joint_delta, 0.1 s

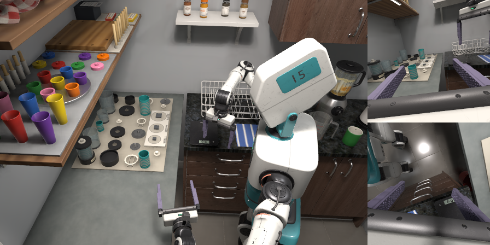R joints 109 45 -91 130 -72 91 9, 318 -150 201, 0 0 -100, 97 -24 0, 128. L joints 91 83 -130 118 -145 -39 -153, 421 172 188, 47 -88 0, -88 -47 0, 128. Torso joints 399. Base. Camera 175 811 1105, 24 -73 -64, -94 -33 1

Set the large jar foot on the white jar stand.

R499499499497500500497500 L500497500497501498501500 B547500500
